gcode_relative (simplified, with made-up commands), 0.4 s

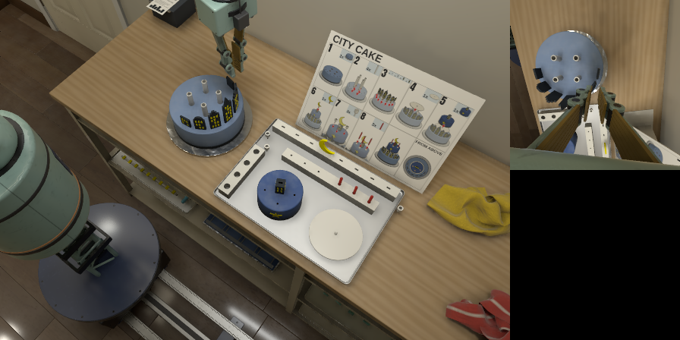R 596 -312 216, 1 -1 -100, 97 -24 1, 16. Base. Camera 18 -824 1044, 37 30 -88, 58 -81 -3

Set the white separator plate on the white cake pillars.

G91 G1 X-42.8 Y-107.9 Z12.2 A0.1 B0.0 C3.4 S16.0
